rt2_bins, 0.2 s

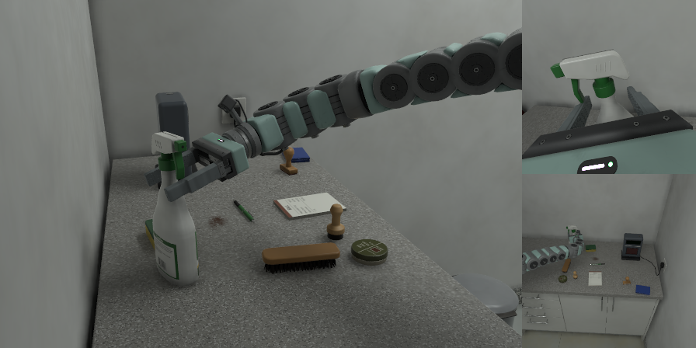R 243 827 181, -54 80 -26, 83 56 0, 76. Base. Camera -506 670 471, 94 -1 -34, -2 -100 -1

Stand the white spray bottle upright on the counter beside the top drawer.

0 128 128 128 128 128 128 172 128 128 128
